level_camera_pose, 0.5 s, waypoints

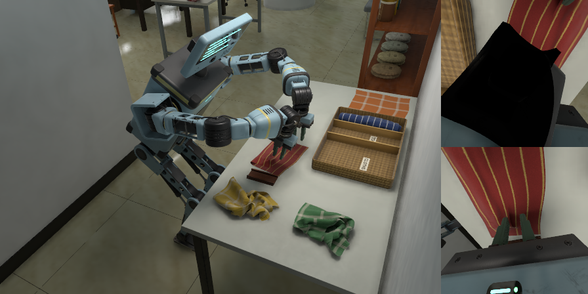R 186 979 1228, -15 98 9, 78 18 -60, 24. L 287 957 1324, 0 100 0, -84 0 55, 27. Base. Camera 1825, -4 60 80, 100 7 0
R546745557485598509578518440024 L572739581500600500416500555027 B500500500

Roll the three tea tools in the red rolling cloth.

R552747552495600504575506434024 L575747578500600500420500560024
